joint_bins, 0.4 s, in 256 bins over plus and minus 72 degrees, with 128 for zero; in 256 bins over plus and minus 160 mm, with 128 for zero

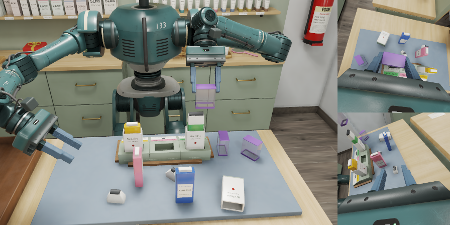R joints 80 38 -69 55 -54 75 -70, 625 -182 197, 13 81 -58, 99 -17 0, 43. L joints 87 49 -62 127 -114 99 65, 465 174 276, 63 -4 -77, -7 -100 0, 56. Torso joints 387. Base. Camera 1181 24 640, -85 5 -52, 6 100 0

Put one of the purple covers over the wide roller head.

128 128 128 128 128 128 128 99 127 121 124 131 123 134 142 127 128 128 128 128
